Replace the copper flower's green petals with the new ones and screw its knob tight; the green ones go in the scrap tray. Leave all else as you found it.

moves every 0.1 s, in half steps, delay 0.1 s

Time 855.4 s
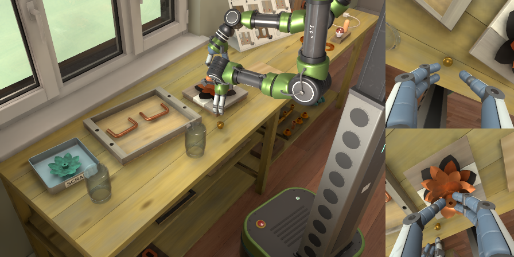C540 R527726621501600500592499540012t500485646i512513647m488514647e620649594 L530739566500600500530500595036t500527646i512474647m488474646e590662497

L502536496
L504518498
hold
L502502500
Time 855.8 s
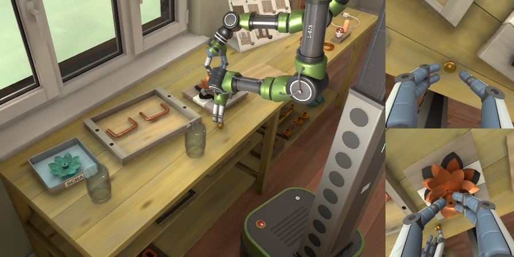C540 R526727620501600500591500540012t500485646i512513647m488514647e619648594 L530748565500600500530500595036t500527646i512474647m488474646e589662498

hold
hold
hold
hold
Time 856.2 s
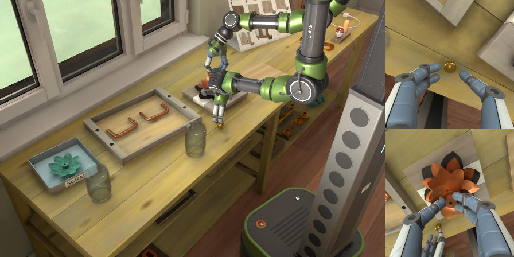C540 R527727620501600500591500540012t500485646i512513647m488514647e619648594 L530748565500600500530500595036t500527646i512474647m488474646e589662498

hold
hold
hold
R504498500 L504498500
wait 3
R504502500
R502504500
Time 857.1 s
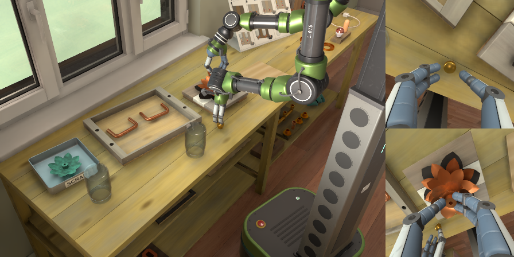C540 R527727620501600500592500540012t500485646i512513647m488514647e619648594 L530748565500600500530500595036t500527646i512474647m488474646e589662498

R502510500
R502512500
R502514500
R502512500
